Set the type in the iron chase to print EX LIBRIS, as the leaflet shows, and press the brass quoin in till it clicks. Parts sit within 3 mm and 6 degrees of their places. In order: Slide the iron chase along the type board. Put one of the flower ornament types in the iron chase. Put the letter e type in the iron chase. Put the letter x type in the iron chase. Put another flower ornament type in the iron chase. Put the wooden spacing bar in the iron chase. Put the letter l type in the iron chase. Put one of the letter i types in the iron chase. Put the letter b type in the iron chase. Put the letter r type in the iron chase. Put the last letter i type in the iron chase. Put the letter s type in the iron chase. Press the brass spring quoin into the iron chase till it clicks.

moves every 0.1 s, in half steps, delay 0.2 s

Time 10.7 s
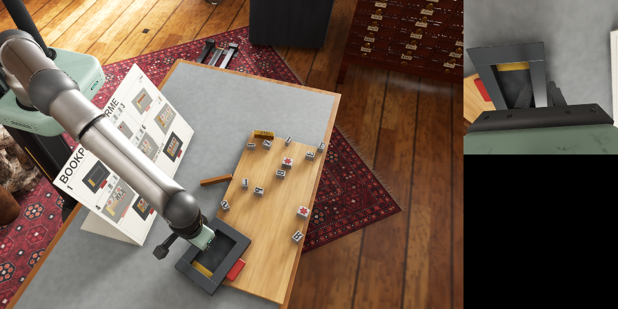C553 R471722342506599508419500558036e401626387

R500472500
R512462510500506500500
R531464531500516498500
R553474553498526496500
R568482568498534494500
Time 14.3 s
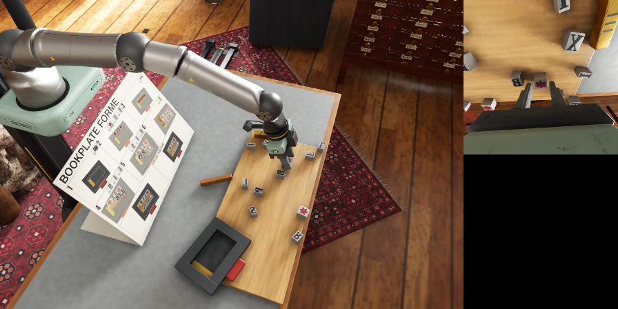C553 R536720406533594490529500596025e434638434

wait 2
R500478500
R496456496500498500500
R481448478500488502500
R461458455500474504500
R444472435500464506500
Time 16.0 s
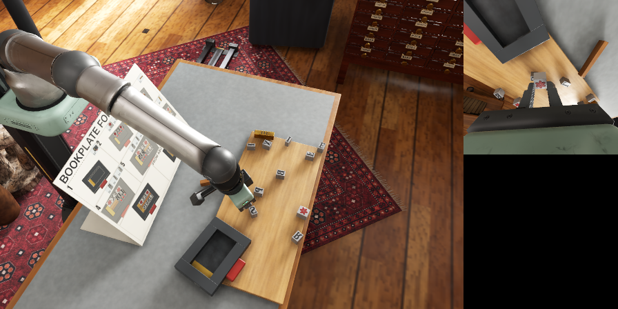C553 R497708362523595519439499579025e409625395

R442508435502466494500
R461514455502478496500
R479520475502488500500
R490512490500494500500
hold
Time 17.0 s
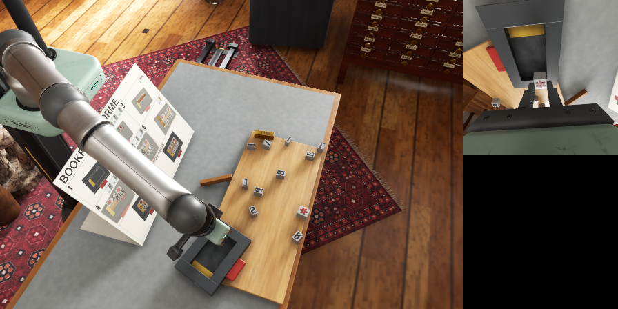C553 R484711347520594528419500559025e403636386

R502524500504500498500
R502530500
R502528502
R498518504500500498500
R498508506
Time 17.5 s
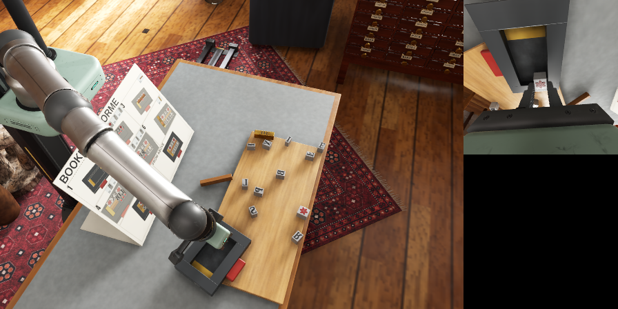C553 R484718347521593529419500559025e404641386

R498500504
hold
hold
R500502500500500500510
R500502500500500500503
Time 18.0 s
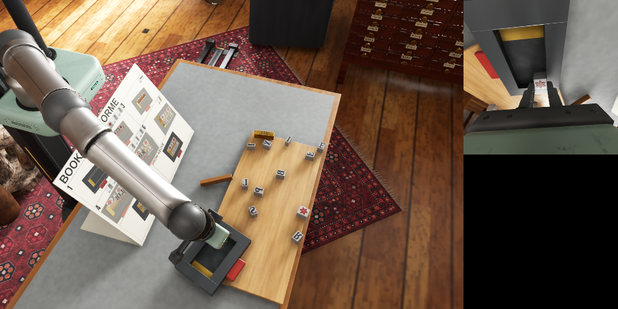C553 R484718348522593530419500559027e403639385

hold
hold
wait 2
R500486500
R504472502498498500500
R524468515490488492500
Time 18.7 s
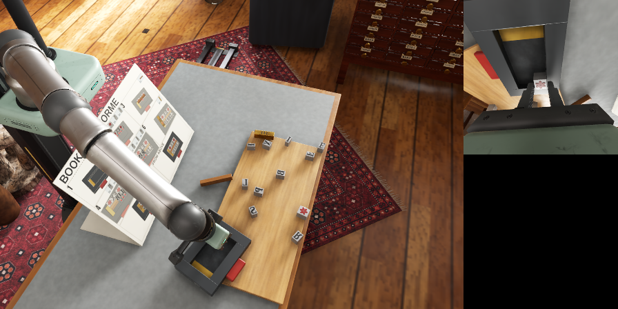C553 R484718348522593530419500559028e403639385

R547474529482474484507
R569478540471460477500
R585486546461452473500
R593490550455446473500
R593490550449442475500
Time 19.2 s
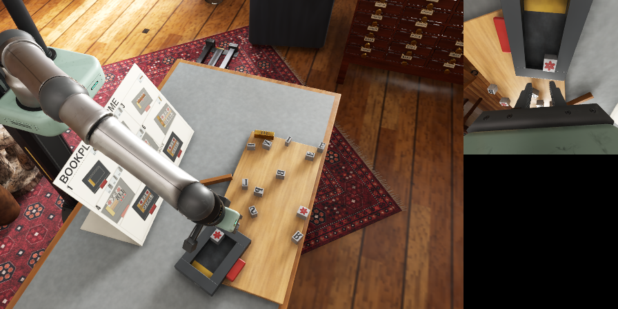C553 R498711356530594517408524531035e406629390

R593490550445440477500
R593490552443440479500
R591494552438442482500
R593492550436444486500
R593492550436446490500
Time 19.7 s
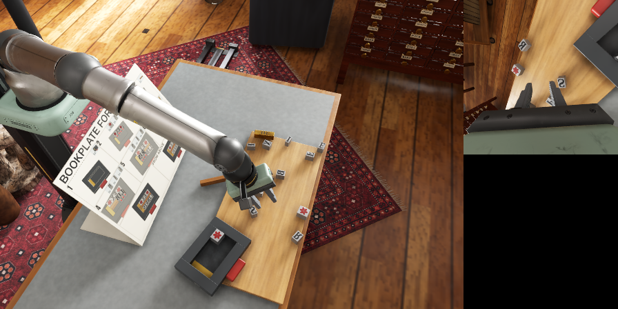C553 R521709368545589493415541468035e416625403

R591494550438450494500
R585498546444460497500
R575500540454468497500
R555508529466478499500
R536512519478488499500
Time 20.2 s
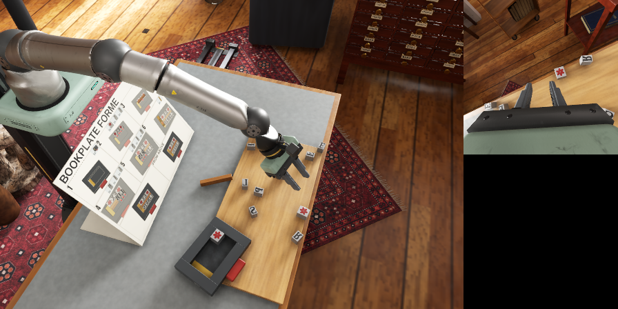C553 R547707383560574470446509416035e429635421

R518510508488494500500
hold
hold
hold
R500500500
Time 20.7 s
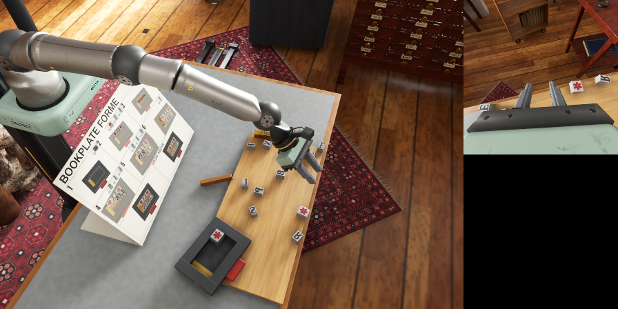C553 R552709385562571466452500412035e432641426

B500508500
B500523500
B501538499
B501549499
B501555499
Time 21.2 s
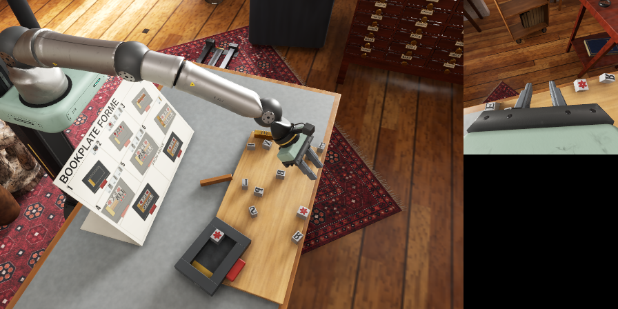C553 R555709394562571466452500413035e435641434

B501555499
B501549499
B501538499
B500523499
hold
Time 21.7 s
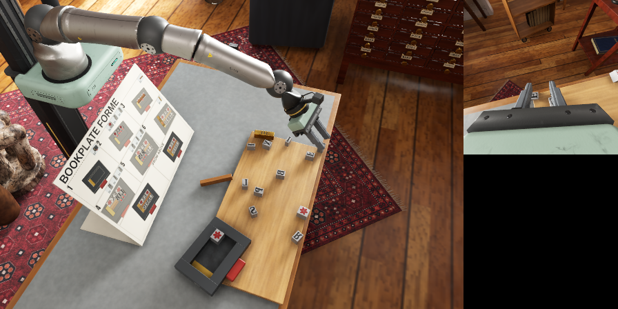C553 R564709420562571465451500413035e444641459

hold
hold
hold
hold
hold
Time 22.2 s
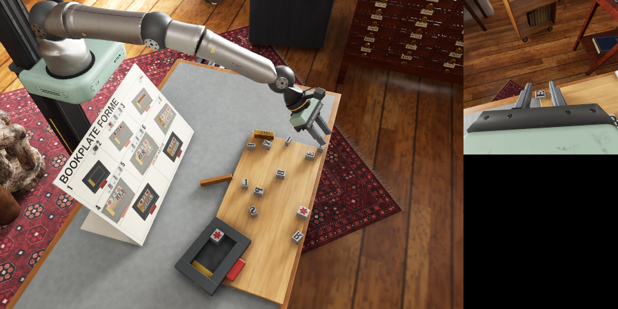C553 R564709420562571465451500413035e444641461

R502512504
R502522506
R502526504
R502520502
hold
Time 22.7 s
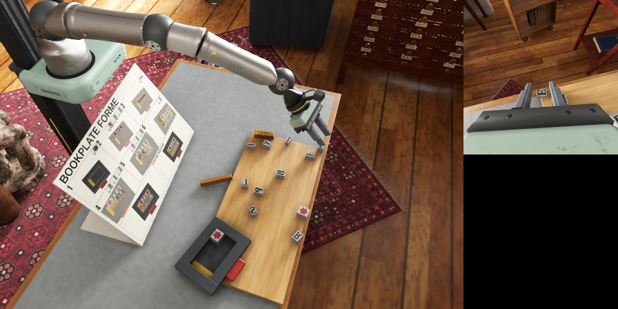C553 R565713421562571465451500413035e445644462

hold
hold
hold
hold
R498512500
R498522498
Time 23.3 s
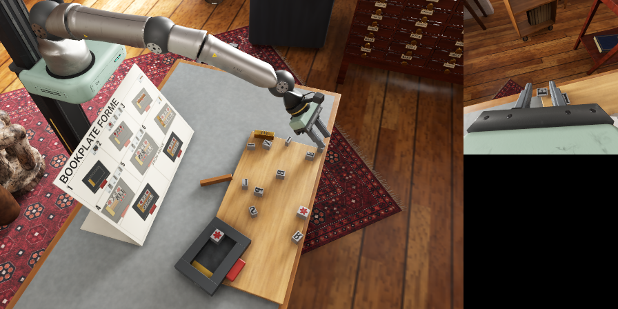C553 R565714421562571465451500413035e445645462

R500524498
R500516500
R500510500
R500506500
hold
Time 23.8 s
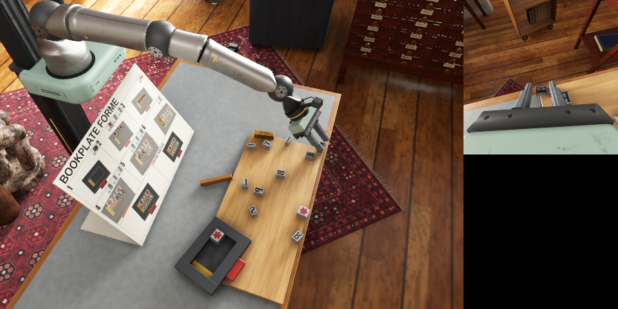C553 R564719421562571465451500413035e445649462

R500500500500498500485
hold
R500500500500500500500
hold
hold
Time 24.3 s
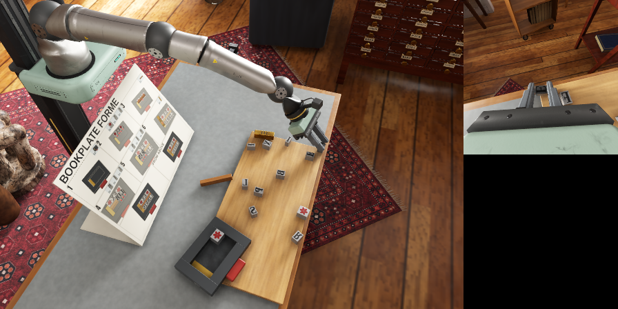C553 R564719421562571466452500413025e445649462

hold
R500478500
R496456500502504502500
R472450495510520506500
R444460491518538512500
R420472486522558517500
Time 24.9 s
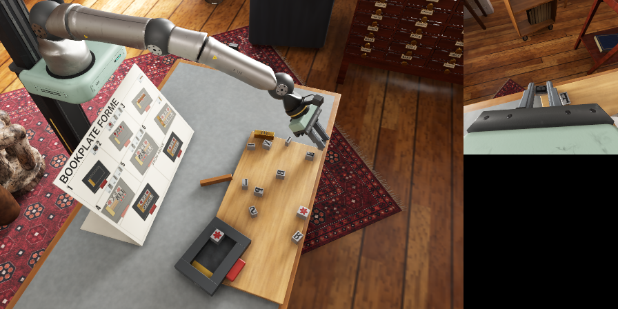C553 R562712420558573464446502416025e444641462

R406486484524572519500
R404494484518578518500
R406496484510582516500
R408496486502584514500
R408498486494582512500
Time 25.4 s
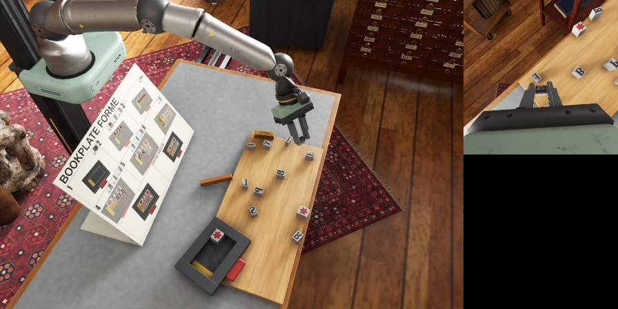C553 R541708417524586454409503459025e444630466

R406500484486582512500
R406500484478580509500
R410504486474570507500
R416504488474558505500
R436510490478542503500
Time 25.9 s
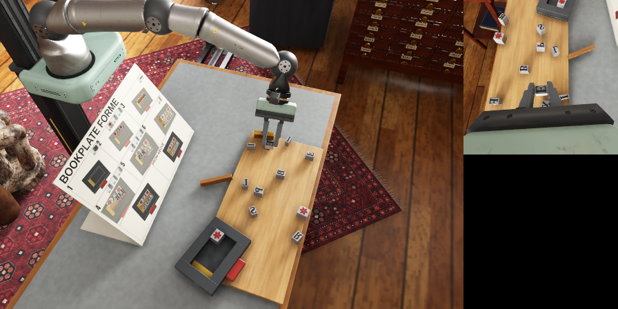C553 R513708412473578444408496539025e446636471

R460514493484526504500
R480510496492512504500
R494502500498504500500
hold
R500500500
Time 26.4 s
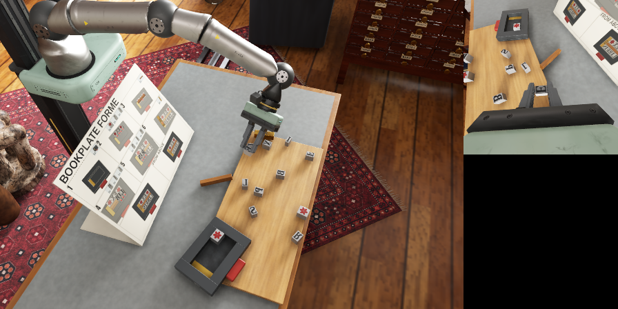C553 R504710411459571442419500558025e447638471

B500499500
B500493500
B500483500
B500472500
B499462500
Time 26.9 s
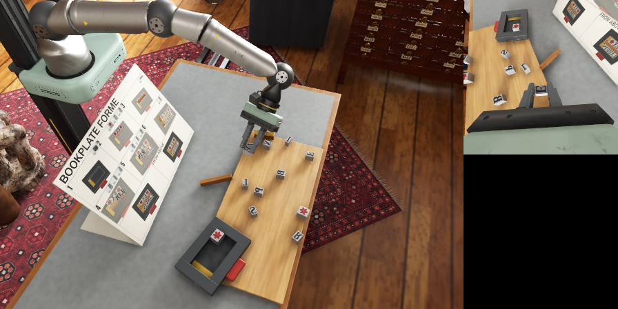C553 R503710408459571442419500558025e446638468

B499452500
B500445500
B499440501
B498436501
B499435500
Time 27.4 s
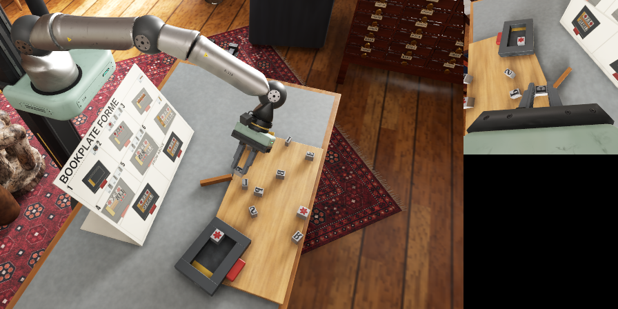C553 R495710385459571443419500558025e437638443

B500437500
B499441500
B498446500
B499452500
B500461501
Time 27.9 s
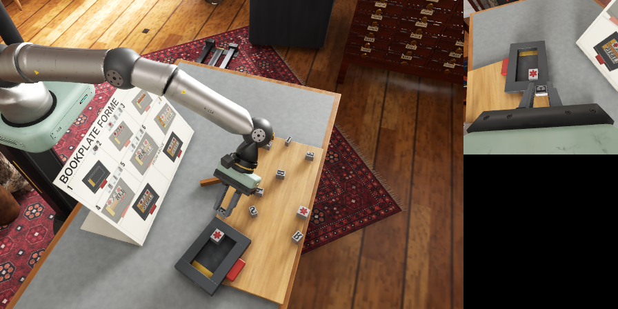C553 R482710351459571443419500558025e425638411

B500472501
B499483500
hold
hold
hold
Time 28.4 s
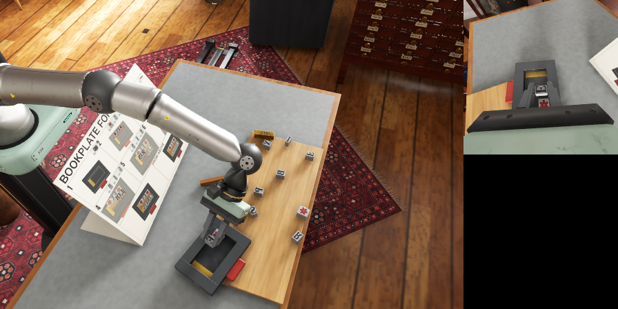C553 R478710338459571443419500558025e421638399

R500500500
hold
hold
hold
R502514504
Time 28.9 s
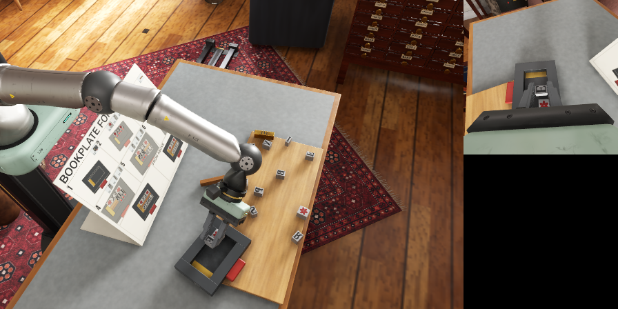C553 R478710338459571442419500558025e421638399

R504528506500502500500
R502534506
R500530502
R500520506
R502508508
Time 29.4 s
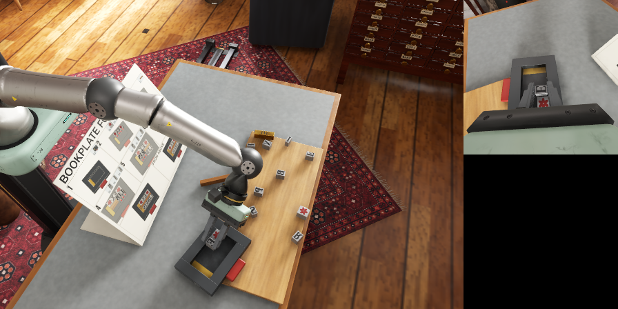C553 R478716339459571443419500559025e422644399

R500502506
hold
R500500502
hold
hold
hold
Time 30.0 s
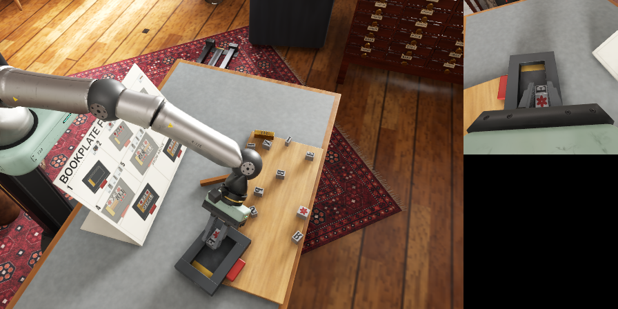C553 R478717340459571443419500559025e422645399

hold
R502500502
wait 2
R500500502
hold
R500500502500500500510
R500500500502500500504
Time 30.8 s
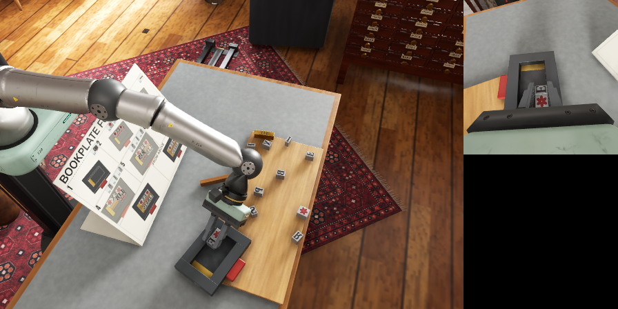C553 R479717341459571443419501559025e422645400

hold
R500500500500500500500
hold
hold
hold
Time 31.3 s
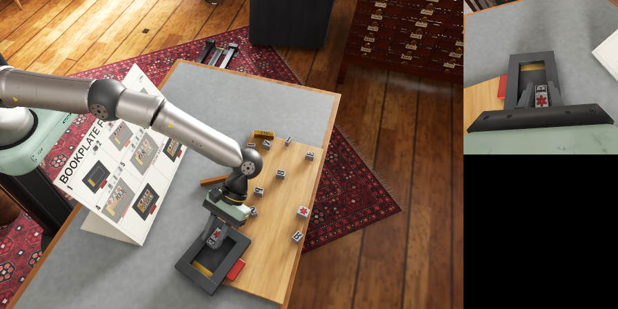C553 R479718341459571443419500559029e422645400

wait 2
R500488500
R502474504500502498500
R513470526498516482500
R527476553497534466506
R536484577497552452500
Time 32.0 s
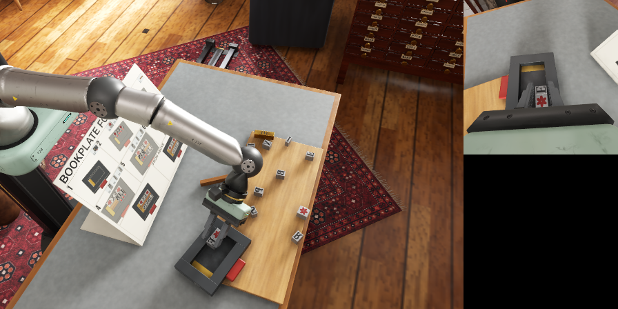C553 R479714342459572444420502561029e422641400

R544492589499568442500
R546496591501576440500
R546498589503582444500
R542500587507586450500
R542500585511588454500
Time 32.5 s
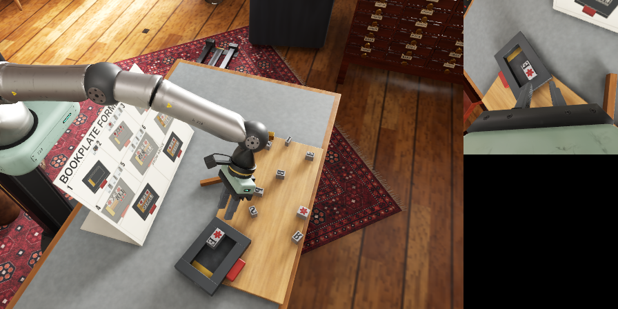C553 R491711366473590466485531594035e422635406

R540500583515590458500
R540500581517592462500
R540500581521592470500
R542500583527594475500
R542500583528594481500
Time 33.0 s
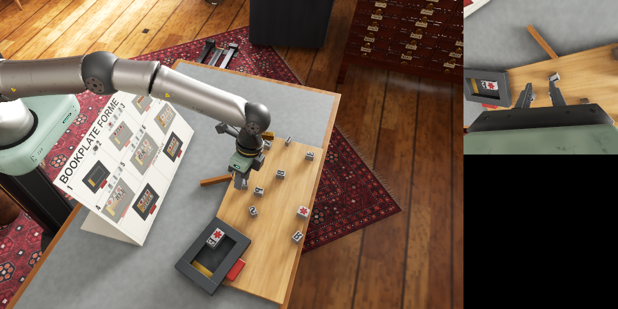C553 R503711389492599494570510571035e421631408

R542500585532594487500
R544502591536594493500
R546502591538590497500
R544506589538580501500
R540510579534566503500
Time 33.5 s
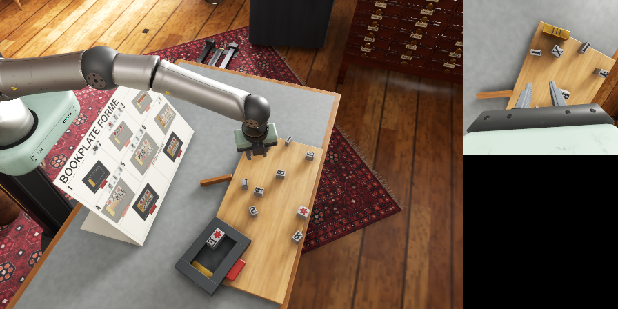C553 R515711413511596524599491489035e422631411

R529518555524546505500
R515522530516526502500
R508514512508512500500
hold
hold
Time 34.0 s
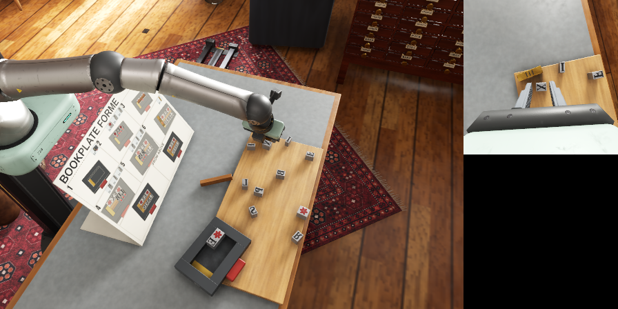C553 R521715426520591537587500452035e423636413

hold
hold
R498512500
R498522500
R500524500
R500518500
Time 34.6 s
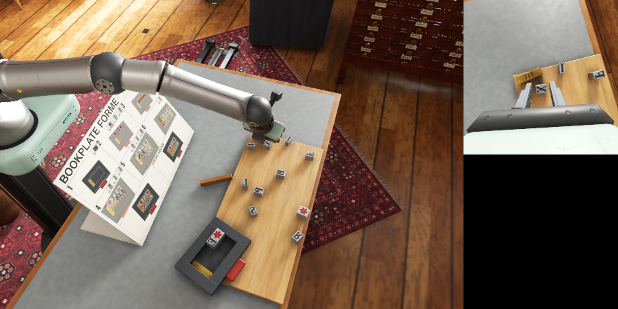C553 R521717426520591537588500452035e423637413

R500510500
R500504500
R500502500
R500502500500500500486
hold
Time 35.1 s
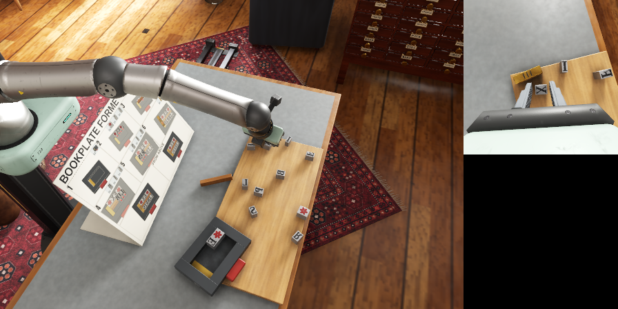C553 R521720426520591537588500452035e423639413

hold
hold
R500500500500500500495
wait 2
R500478500
R498456496498496500500
R487450474490476496500
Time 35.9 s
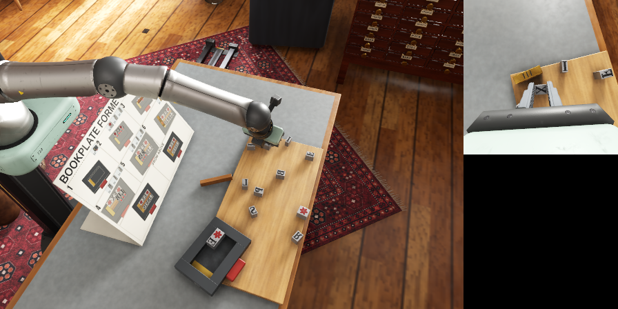C553 R521717426520591537588500452025e423638413

R473460445480456492500
R462474419472438489500
R454484407468424489500
R452494403468414491500
R452496403468410495500
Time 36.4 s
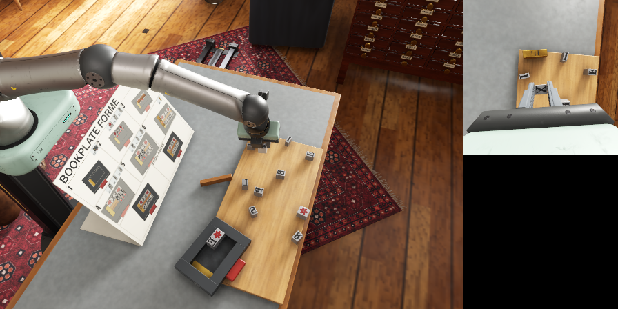C553 R513709410513596526599487497025e420626408

R452498407470406499500
R454498409472404503500
R456496409474404507500
R456496409476404509500
R454498411480404516500
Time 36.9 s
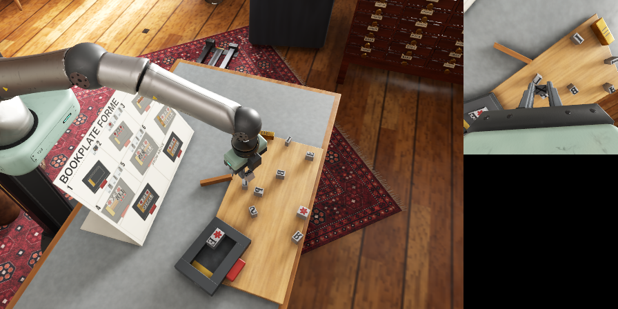C553 R499708382498600502556499583025e417621401

R456498409484404520500
R456498407485404524500
R454498407487406528500
R452496405491410532500
R452498405493414534500
